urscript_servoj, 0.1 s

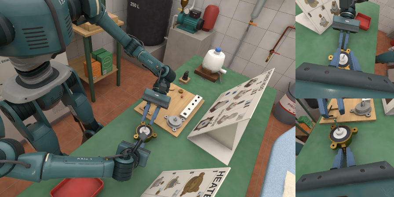R joints 49 23 -67 63 -71 59 -83, 495 -10 18, -11 79 -60, 99 13 0, 11. L joints 35 31 -41 89 -92 67 -59, 485 58 98, 5 -79 -61, -100 -6 0, 25. Torso joints 454. Base. Camera 640 -383 652, -26 68 -68, 88 46 12
servoj([0.8472, 0.4011, -1.1651, 1.1008, -1.2439, 1.0376, -1.4490]) # right
rq_move(229) # right
servoj([0.6076, 0.5388, -0.7080, 1.5525, -1.6135, 1.1735, -1.0240]) # left
rq_move(196) # left
set_torso([0.454])
set_base([0.000, 0.000, 0.0000])

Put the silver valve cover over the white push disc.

servoj([0.8469, 0.4017, -1.1649, 1.1024, -1.2437, 1.0368, -1.4485]) # right
rq_move(255) # right
servoj([0.6117, 0.6047, -0.6519, 1.5778, -1.6142, 1.1414, -0.9376]) # left
rq_move(182) # left
